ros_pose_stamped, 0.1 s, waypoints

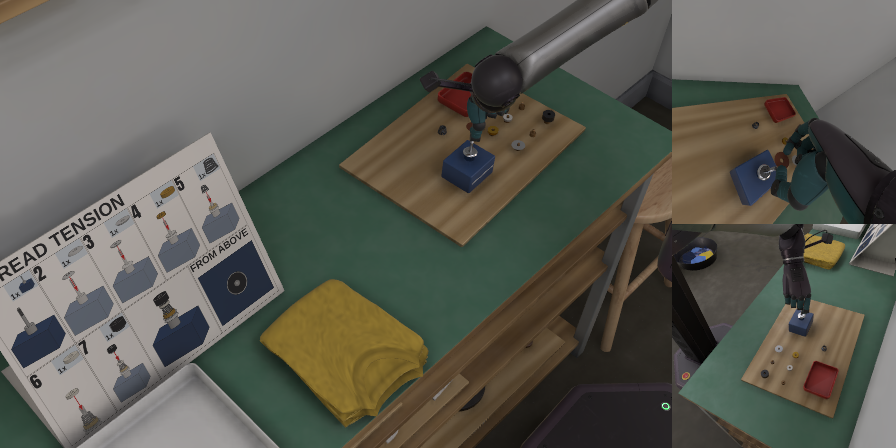R 552 9 118, 0 0 -100, 57 -82 0, 9, tips 18 29 107, 18 63 109, 7 44 63, -10 42 57, -22 42 52. Base. Camera -57 991 1186, 45 -46 -76, -72 -69 0
pose: {position: {x: 0.5524, y: 0.0094, z: 0.1176}, orientation: {x: -0.955, y: -0.297, z: -0.001, w: 0.000}}
gripper: {position: 0.0091}
thumb: {thumb_x: 0.0175, thumb_y: 0.0295, thumb_z: 0.1068}
index: {index_x: 0.0175, index_y: 0.0628, index_z: 0.1090}
middle: {middle_x: 0.0066, middle_y: 0.0443, middle_z: 0.0635}
ring: {ring_x: -0.0096, ring_y: 0.0418, ring_z: 0.0569}
little: {little_x: -0.0217, little_y: 0.0415, little_z: 0.0517}
base: {forward: 0.0000, left: 0.0000, turn_left: 0.000}

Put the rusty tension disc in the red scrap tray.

pose: {position: {x: 0.6109, y: -0.0606, z: 0.1122}, orientation: {x: -0.955, y: -0.297, z: 0.003, w: 0.001}}
gripper: {position: 0.0000}
thumb: {thumb_x: 0.0176, thumb_y: 0.0352, thumb_z: 0.1037}
index: {index_x: 0.0195, index_y: 0.0548, index_z: 0.1040}
middle: {middle_x: 0.0067, middle_y: 0.0445, middle_z: 0.0633}
ring: {ring_x: -0.0097, ring_y: 0.0421, ring_z: 0.0566}
little: {little_x: -0.0214, little_y: 0.0417, little_z: 0.0514}
base: {forward: 0.0001, left: 0.0002, turn_left: 0.000}
